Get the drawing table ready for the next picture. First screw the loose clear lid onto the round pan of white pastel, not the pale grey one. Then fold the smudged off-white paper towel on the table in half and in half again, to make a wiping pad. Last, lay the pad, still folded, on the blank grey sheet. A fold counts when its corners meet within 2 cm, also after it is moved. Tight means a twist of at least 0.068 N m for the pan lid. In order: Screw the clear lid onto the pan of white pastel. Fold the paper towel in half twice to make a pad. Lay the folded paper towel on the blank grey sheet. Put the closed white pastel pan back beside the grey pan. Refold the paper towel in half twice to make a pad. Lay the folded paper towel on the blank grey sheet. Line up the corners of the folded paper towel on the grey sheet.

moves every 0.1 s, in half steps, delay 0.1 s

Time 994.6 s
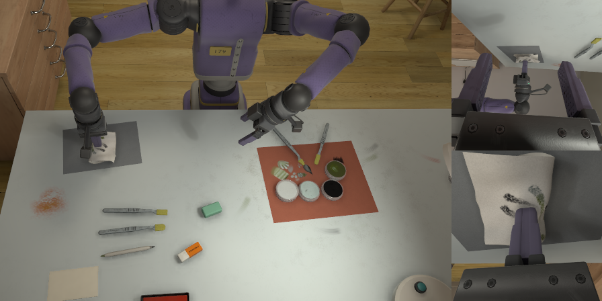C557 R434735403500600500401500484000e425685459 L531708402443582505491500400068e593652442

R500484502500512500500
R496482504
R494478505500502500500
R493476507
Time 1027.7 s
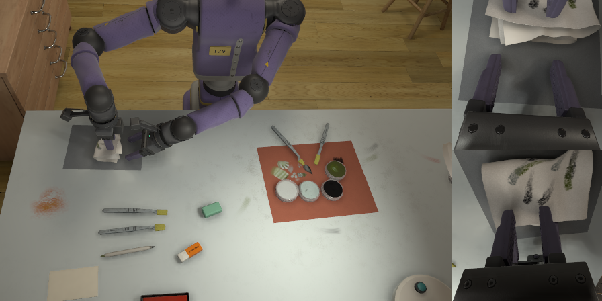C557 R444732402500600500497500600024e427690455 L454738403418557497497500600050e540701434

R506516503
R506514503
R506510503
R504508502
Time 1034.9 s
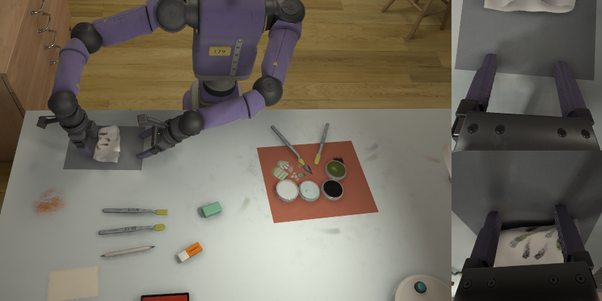C557 R430740404518598500499500600055e425689460 L462738405423564498497500600059e549698430

R520498504
R522498504
R522498504
R522498504
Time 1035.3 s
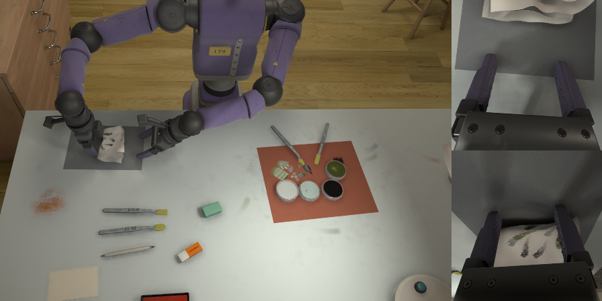C557 R434740404518598500499500600055e425689461 L462738405423564497497500600059e549698430

R522498504
R520498504
R518498504
R514498503
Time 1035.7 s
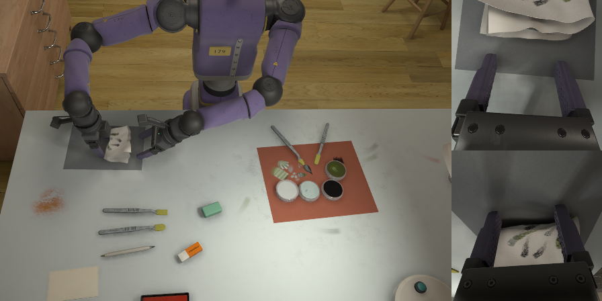C557 R438740404518598500499500600055e425690460 L462738405423564498497500600059e549698430

R510498503
hold
hold
hold
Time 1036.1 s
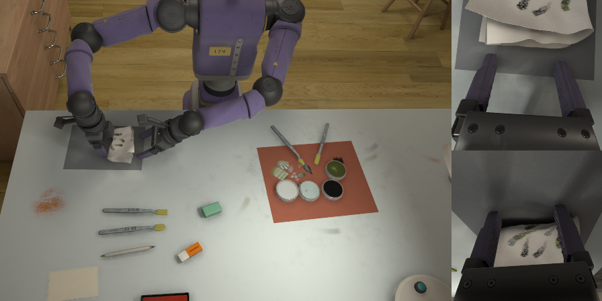C557 R440740404518598500499500600055e425690460 L462738405423564498497500600059e549698430

R502500504 L502492504
L501482506
R502500504 L501466508500502500500
L499454508
L492454505500502500500
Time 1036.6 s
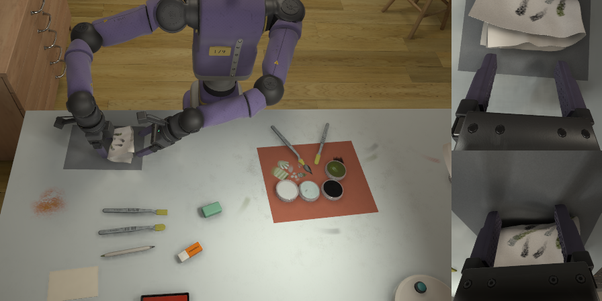C557 R440740404518598500499500600055e425690460 L462733406423564498498500600059e550694429

L484462505
L480478502
L480494502
L490508503
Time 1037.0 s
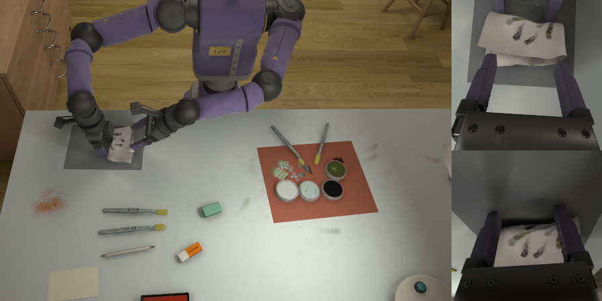C557 R440740404518598500499500600055e425690460 L458727405423564499498500600059e545691430

L500518504
L504522504
L504520504
L506520504
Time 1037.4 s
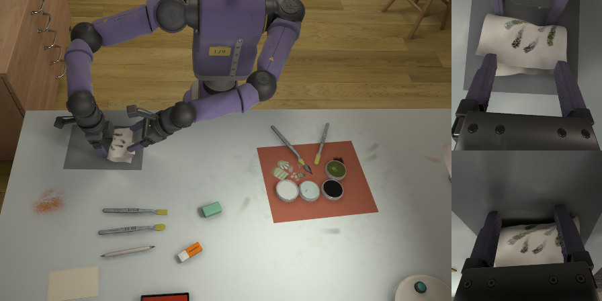C557 R440740404518598500499500600055e425690460 L457732405423564499498500600059e544694431

L506518503
L504516502
L502512504
L502508504
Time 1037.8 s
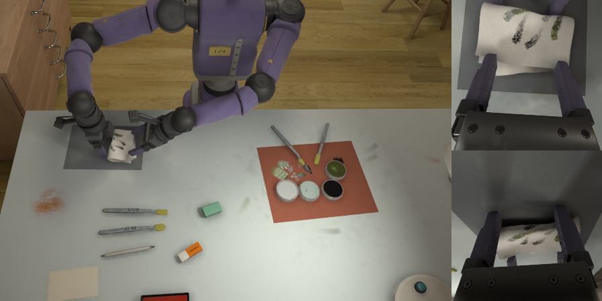C557 R440740404518598500499500600055e425690460 L457736405423564499498500600059e543697431

L504506504
hold
hold
hold
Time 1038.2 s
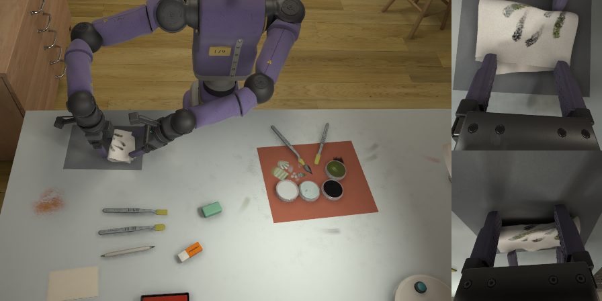C557 R440740404518598500499500600055e425690460 L457737405423564499498500600059e543697432

hold
hold
L503496506
hold
L504498504
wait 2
L502498504
L498498504
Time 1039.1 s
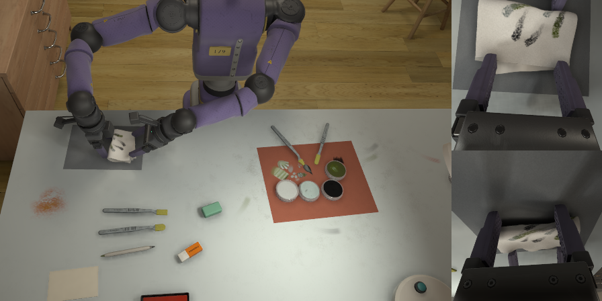C557 R440740404518598500499500600055e425690460 L457737406423564499498500600059e543697432

L494496503
L492496503
L490496505500500502500
L490498505
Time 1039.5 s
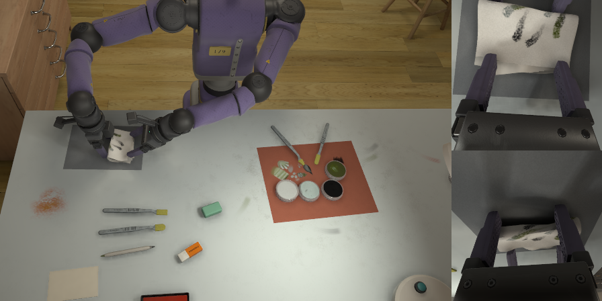C557 R440740404518598500499500600055e425690460 L455737405423564499498500600059e540697433

L490498505
L492498503498500502500
L494496503
hold
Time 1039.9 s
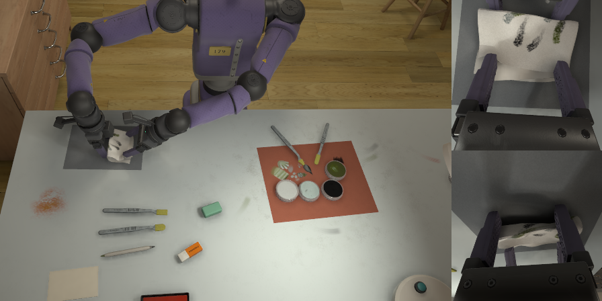C557 R440740404518598500499500600055e425690460 L453737405423563499499500600058e537697434

L501498506
hold
hold
L505498506
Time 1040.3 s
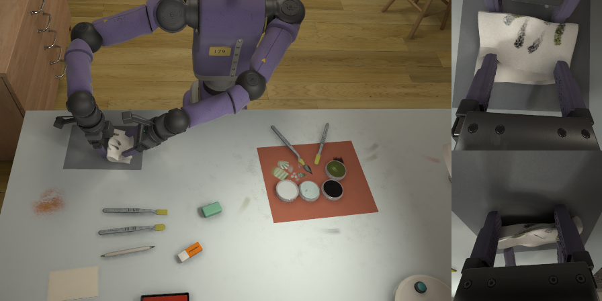C557 R440740404518598500498500600055e425690460 L452737405423563499499500600058e537697434

L510496505
L516494503
L522494506500500498500
L528494506
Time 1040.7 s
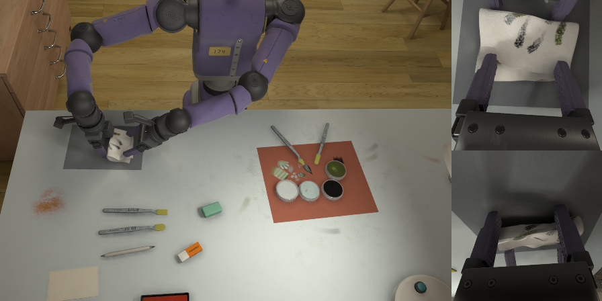C557 R440740404518598500499500600055e425690460 L454736405423563499498500600059e541697432

L530492505500500498500
L532492505
L532494505
L526496504
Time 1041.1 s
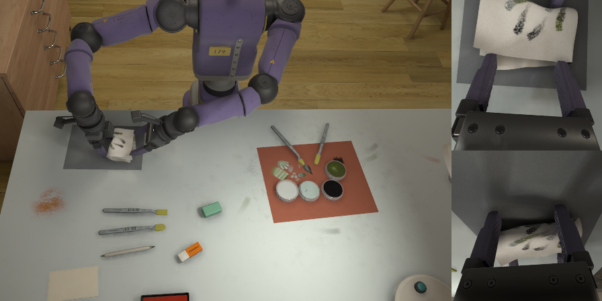C557 R440740404518598500499500600055e425690460 L460735406423564499498500600059e547696430

L518496506
hold
hold
hold
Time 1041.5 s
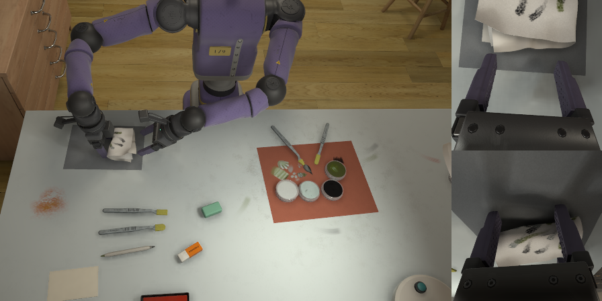C557 R440740404518598500499500600055e425690460 L463735406423564499498500600059e551695429

R500498502500500500504 L502500502
R498494502500500502500 L502502502
R496482502500500504500 L502504504
R496470502499500508500 L502508504
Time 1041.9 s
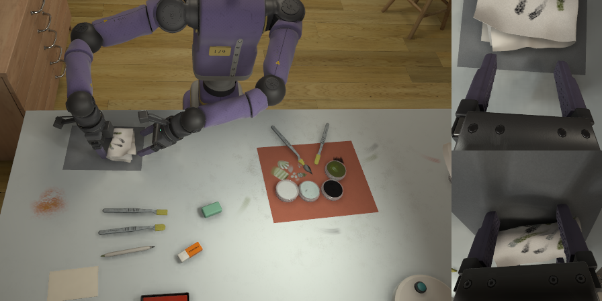C557 R439739404517599500499500600059e425689460 L463736406423564499498500600059e550696429

R502466502499500514500 L502510504
R508466503499500516500 L502508504
R516474503501500516500 L502504504
R522486504501500514500 L502502504
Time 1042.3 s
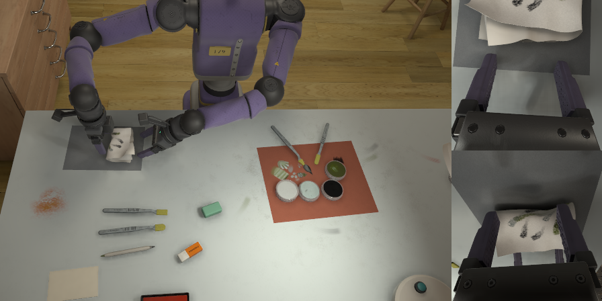C557 R440732404507600500499500600059e425689459 L463738406423564499498500600059e550697430

R520502504499500510500
R514512505
R508514505500500502500
R506514503
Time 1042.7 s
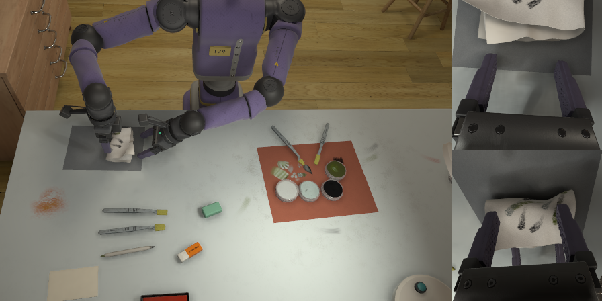C557 R443733404500600500499500600059e426690458 L463738406423564499498500600059e550698430

R506512503
R504512504
R504510504
R504510502
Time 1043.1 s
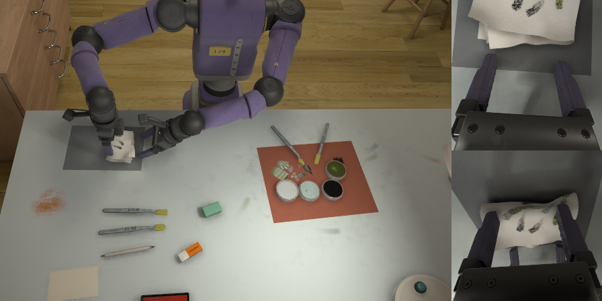C557 R443736404500600500499500600059e426691458 L463738406423564499498500600059e550698430

R504506502
R504504502
hold
hold
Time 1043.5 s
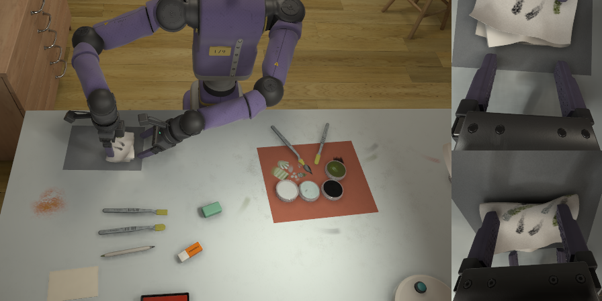C557 R444738404500600500499500600059e426691458 L463738406423564499498500600059e549698430

hold
R500494504500500500503
R500490504
R500484502
R498478502
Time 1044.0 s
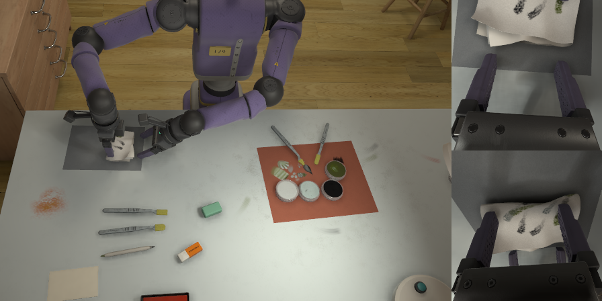C557 R444736404500600500499500600062e426691458 L463738406423564499498500600059e550698430

R490474499
R480470496500500500507
R472470494
R466472495
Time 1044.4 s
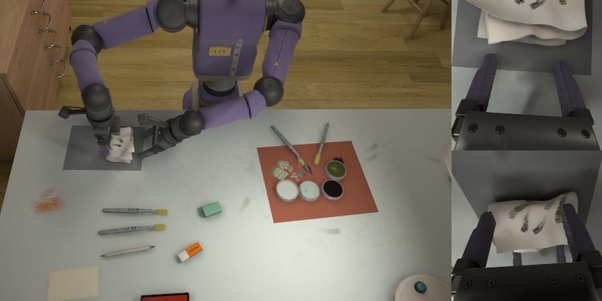C557 R440730403500600500499500600068e426689458 L463738406423564499498500600059e550698430

R472478496
R484486497
R494492501
hold
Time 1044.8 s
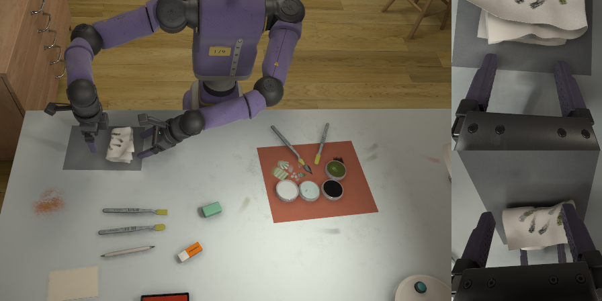C557 R435727402500600500499500600068e426688457 L463738406423564499498500600059e550698430

hold
hold
R508498503498500496500 L502496502500500502494
R518496504499500488500 L500496502500500504490
